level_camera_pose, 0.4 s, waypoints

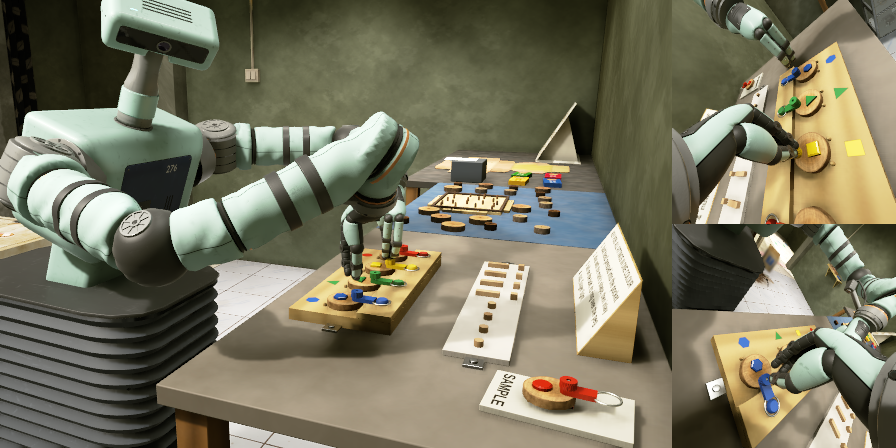R 27 246 766, 1 100 0, -15 0 99, 4, tips 12 31 104, 20 47 105, 5 48 106. L 91 267 922, 1 100 -1, -18 1 98, 0, tips 12 -33 105, 19 -38 104, 5 -40 104. Base. Camera 1118, 0 23 97, 100 -1 0
R507562442501600500485500599004t500500500i500500500m500500500 L523567480501600499482501598000t500500500i500500500m500500500 B500500500

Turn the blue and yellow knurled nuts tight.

R507562441500600500485500599005t499500500m500499499 L523571481500600500482500598000t501489497m500502499
